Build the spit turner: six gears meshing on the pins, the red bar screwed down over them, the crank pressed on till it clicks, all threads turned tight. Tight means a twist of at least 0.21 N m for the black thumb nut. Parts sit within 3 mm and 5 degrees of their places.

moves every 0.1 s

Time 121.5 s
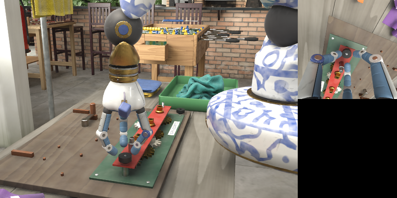C517 R489578403499600500405499530034t500475646i521512647m479513647e533447410

R500500500500440500500
R500500500500441500500
R500500500500440500500
R500500500501441500500
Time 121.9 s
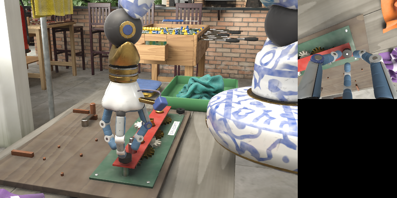C517 R488578403499600499416499445034t500475646i521512647m479513647e531447418

R501500500501440500500
R501500500501440500500
R500500500500441500500
R500500500500440500500e495503517
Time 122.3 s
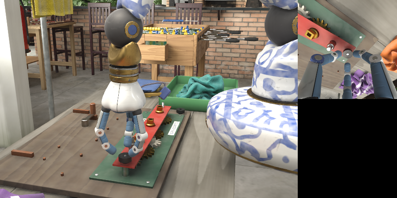C517 R488578403499600499489499401034t500475646i521512647m479513647e529448426

R500500500501441500500
R500500500501440500500
R500500500501440500500
R501500501500440500500
